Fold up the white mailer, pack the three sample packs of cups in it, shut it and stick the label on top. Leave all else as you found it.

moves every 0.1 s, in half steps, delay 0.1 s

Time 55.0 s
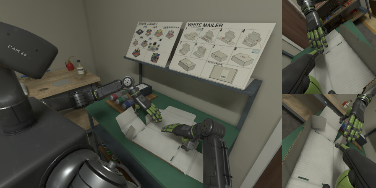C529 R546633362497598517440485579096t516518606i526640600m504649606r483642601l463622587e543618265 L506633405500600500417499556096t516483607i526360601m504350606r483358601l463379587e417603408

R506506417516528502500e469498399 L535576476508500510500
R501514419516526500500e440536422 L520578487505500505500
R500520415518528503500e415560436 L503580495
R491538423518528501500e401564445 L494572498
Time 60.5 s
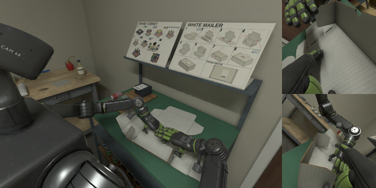C529 R539640362475590537432457559096t516518606i526640600m504649606r483642601l463622587e535629269 L514658401496600505418494557096t516482606i526360600m504349603r483358601l463379587e423611400

R569502520489516487500
R577514552482508481500
R581518563478504480500
R578524558483498479500
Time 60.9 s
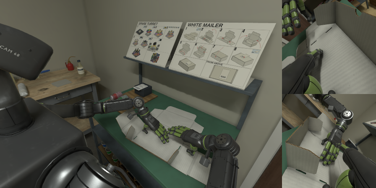C529 R557641370489596527433473569096t516518606i526640600m504649606r483642601l463622587e541622281 L514658401496600505418494556096t516482606i526360600m504349604r483358601l463379587e423611400

R574534550492486475500 L490538499
R567542545496478474500
R560544541498476475500
R544544530499480479500
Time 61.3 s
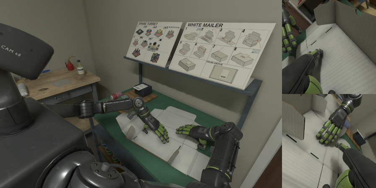C529 R573650380503597523421488561096t516518606i526640600m504649606r483642601l463622587e544612300 L514658402496600505418494557096t517482606i526360600m504349604r483358601l463379587e423611400

R517544515499490487500
R499538504
R494522498
R494506498502500501500
